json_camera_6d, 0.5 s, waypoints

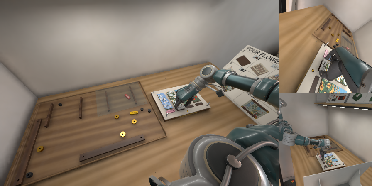R 241 78 634, 0 70 72, -96 20 -19, 27, tips 15 19 124, 15 77 125, 6 45 63, -10 42 56, -22 41 51. Base. Head -38 46. Camera 559, 0 -69 -72
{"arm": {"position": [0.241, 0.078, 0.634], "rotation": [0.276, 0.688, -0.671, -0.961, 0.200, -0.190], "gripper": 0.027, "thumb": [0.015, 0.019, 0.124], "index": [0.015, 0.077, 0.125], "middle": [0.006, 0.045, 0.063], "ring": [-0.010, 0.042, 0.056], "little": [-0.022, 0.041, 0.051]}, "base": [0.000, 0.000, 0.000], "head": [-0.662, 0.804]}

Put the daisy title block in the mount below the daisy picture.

{"arm": {"position": [0.241, 0.083, 0.637], "rotation": [0.276, 0.688, -0.671, -0.961, 0.200, -0.190], "gripper": 0.011, "thumb": [0.016, 0.031, 0.122], "index": [0.016, 0.064, 0.123], "middle": [0.006, 0.045, 0.063], "ring": [-0.011, 0.042, 0.056], "little": [-0.021, 0.041, 0.051]}, "base": [0.000, 0.000, 0.000], "head": [-0.661, 0.804]}
